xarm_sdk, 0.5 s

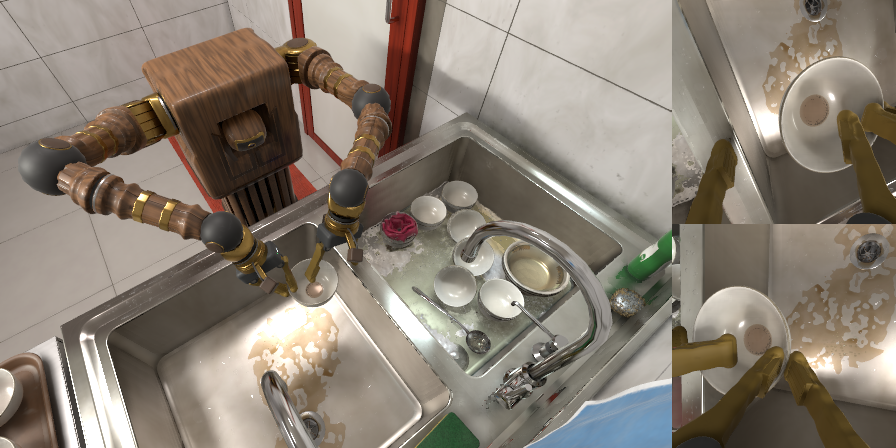R 574 -146 255, 31 32 -90, -21 -90 -39, 3. L 589 -40 256, 11 -29 -95, -4 -96 29, 100. Camera 922 -236 946, -50 31 -81, 57 82 -3
right.set_servo_cartesian([573.8, -145.7, 254.8, -156.4, -12.3, -18.7])
right.set_gripper_position(28)
left.set_servo_cartesian([588.8, -39.7, 256.0, 163.2, -6.8, -0.4])
left.set_gripper_position(850)

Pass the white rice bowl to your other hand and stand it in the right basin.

right.set_servo_cartesian([578.4, -180.7, 235.4, -155.9, -12.1, -28.0])
right.set_gripper_position(2)
left.set_servo_cartesian([580.2, -15.7, 299.4, 163.2, -6.8, -0.4])
